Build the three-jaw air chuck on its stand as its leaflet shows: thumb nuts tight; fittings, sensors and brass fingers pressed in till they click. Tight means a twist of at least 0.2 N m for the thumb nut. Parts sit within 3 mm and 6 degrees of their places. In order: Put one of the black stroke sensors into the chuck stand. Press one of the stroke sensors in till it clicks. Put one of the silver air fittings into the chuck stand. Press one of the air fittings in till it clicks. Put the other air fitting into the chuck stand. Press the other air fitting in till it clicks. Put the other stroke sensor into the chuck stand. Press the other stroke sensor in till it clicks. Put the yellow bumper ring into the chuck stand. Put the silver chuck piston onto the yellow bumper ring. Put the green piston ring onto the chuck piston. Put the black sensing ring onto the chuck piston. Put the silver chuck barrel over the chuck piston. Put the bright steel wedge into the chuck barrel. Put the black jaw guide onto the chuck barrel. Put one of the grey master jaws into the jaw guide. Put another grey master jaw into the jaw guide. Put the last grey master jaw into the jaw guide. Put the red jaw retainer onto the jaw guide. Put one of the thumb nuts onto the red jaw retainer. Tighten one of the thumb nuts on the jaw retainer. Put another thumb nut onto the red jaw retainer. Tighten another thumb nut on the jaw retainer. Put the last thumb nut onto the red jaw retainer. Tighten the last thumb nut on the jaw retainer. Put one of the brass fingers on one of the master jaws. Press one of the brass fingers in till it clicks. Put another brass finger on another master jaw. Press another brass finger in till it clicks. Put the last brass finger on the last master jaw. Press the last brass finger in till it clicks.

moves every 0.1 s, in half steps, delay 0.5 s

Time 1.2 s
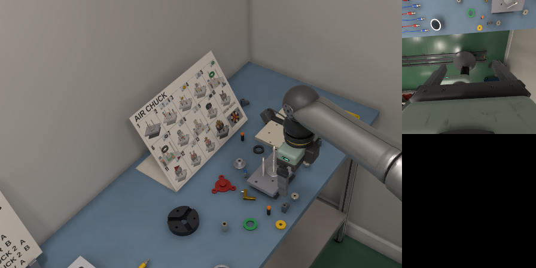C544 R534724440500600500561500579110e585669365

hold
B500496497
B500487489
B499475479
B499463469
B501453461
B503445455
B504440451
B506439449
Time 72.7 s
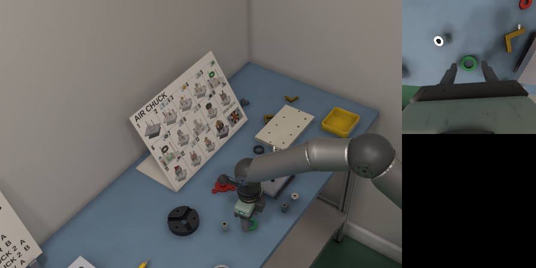C544 R507810469500600500547500588059e571700431

hold
hold
hold
R500496500
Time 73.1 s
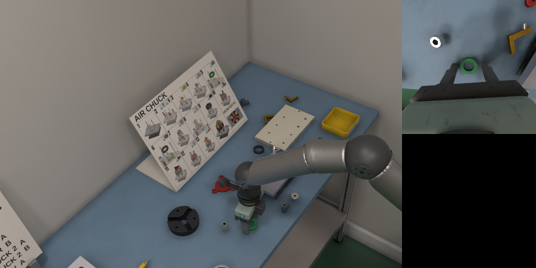C544 R507812469500600500547500588059e570700432

R502482501
R502462504
R507438511500502500500
R511420521500504500500
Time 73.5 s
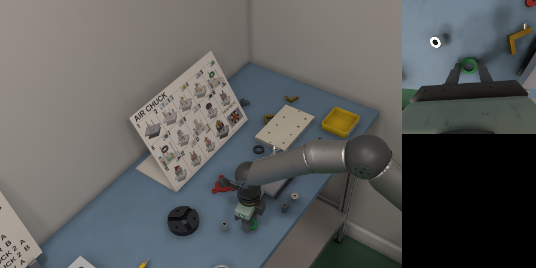C544 R507812469500600500547500588041e570700432

R518416535500506500500
R524420548498506499500
R531430560498508499500
R536440567500510500500
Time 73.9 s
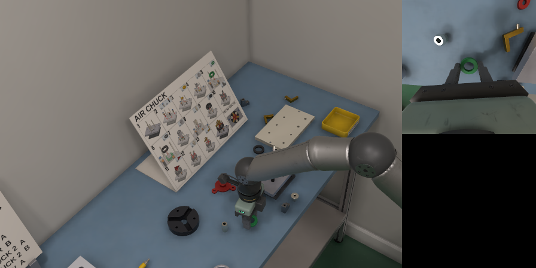C544 R507804470500600500547500588041e574697431

R536446572500510500500
R537446573500508500500
R539448574500510500500
R537454573500510500500
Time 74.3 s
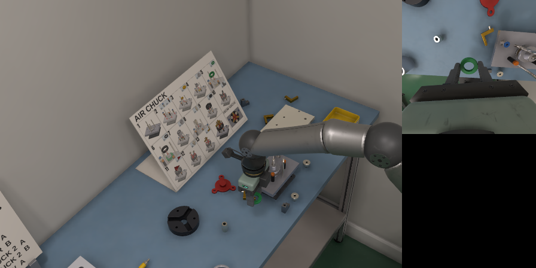C544 R513786480500600500552500586041e581691433

R533478568501508498500
R531506560501508498500
R523536543500506500500
R512558526502504501500
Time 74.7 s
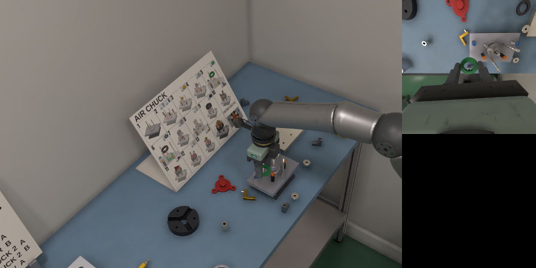C544 R521774496500600500558501582041e586690438

R504552512e487514506
R502534504e487508502
R501516498
hold
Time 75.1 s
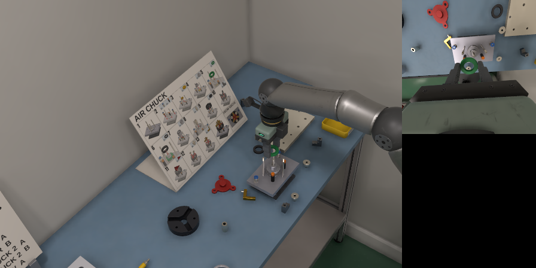C544 R528774509500600500563500578041e587693444

R500500500
hold
R500502500
R500506500498500499500
